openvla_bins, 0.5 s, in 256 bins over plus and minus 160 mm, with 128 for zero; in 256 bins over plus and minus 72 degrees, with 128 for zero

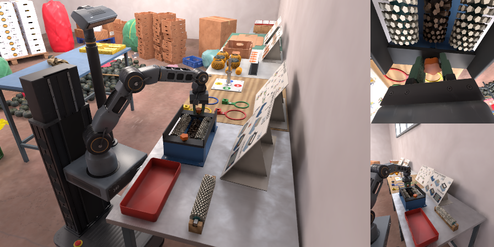R 71 -69 1384, 1 87 50, -100 1 0, 34. Base. Camera 757, -1 -86 -51

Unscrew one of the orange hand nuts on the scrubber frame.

127 128 128 127 43 78 0 128 128 128
